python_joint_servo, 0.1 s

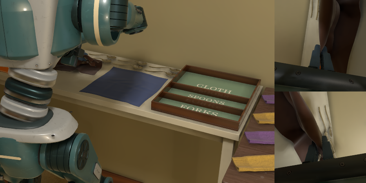R joints 70 5 -110 92 16 -95 27, 501 0 59, 81 -22 -55, 53 -14 84, 11. L joints 39 43 -73 110 -2 -51 -19, 519 122 48, 80 -23 -55, -53 13 -84, 5. Torso joints 377. Base. Camera -992 -493 719, 87 16 -46, 18 -98 1
right.servo_j([1.221, 0.080, -1.917, 1.609, 0.280, -1.663, 0.466])
right.gripper.move(0.011)
left.servo_j([0.684, 0.754, -1.280, 1.914, -0.043, -0.896, -0.335])
left.gripper.move(0.005)
torso.move(0.377)
base.move(0.000, 0.000, 0.000)

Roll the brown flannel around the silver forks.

right.servo_j([1.239, 0.116, -1.857, 1.606, 0.368, -1.598, 0.400])
right.gripper.move(0.010)
left.servo_j([0.775, 0.734, -1.303, 1.890, 0.164, -0.958, -0.436])
left.gripper.move(0.006)
